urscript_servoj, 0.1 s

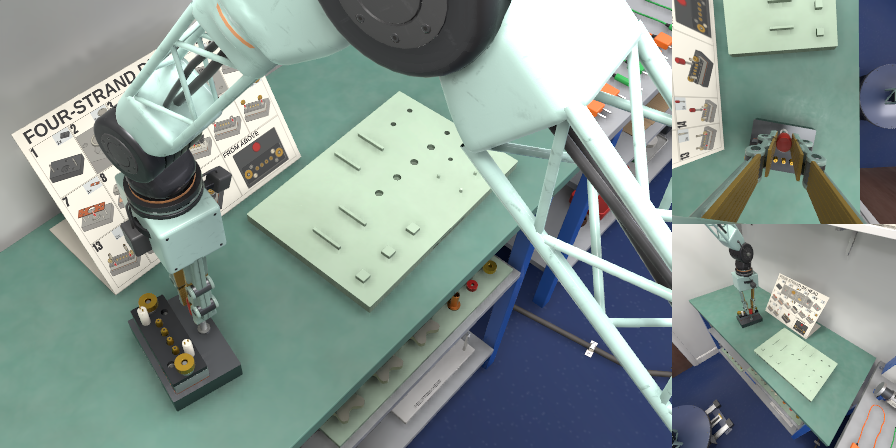R joints -7 44 98 0 38 -72, 831 98 124, 0 0 -100, -98 18 0, 27. Torso joints 148. Camera 294 377 1041, 42 -44 -79, -72 -69 0
servoj([-0.1238, 0.7752, 1.7131, -0.0060, 0.6584, -1.2595])
rq_move(216)
set_torso([0.148])

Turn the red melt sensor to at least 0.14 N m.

servoj([-0.1250, 0.7725, 1.7198, -0.0061, 0.6452, -0.8808])
rq_move(255)
